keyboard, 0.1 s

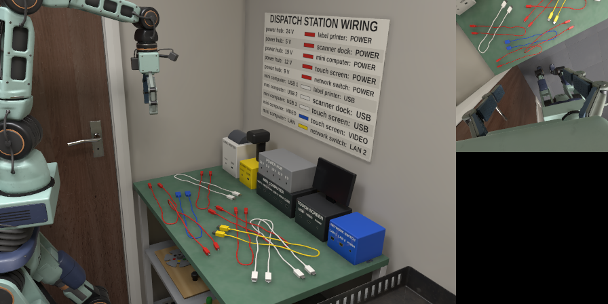R -249 336 1301, 0 100 0, 29 0 -96, 138. Base. Camera 730, 0 35 94, 100 -1 0

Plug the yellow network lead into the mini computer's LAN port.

B 14 -11 1.7
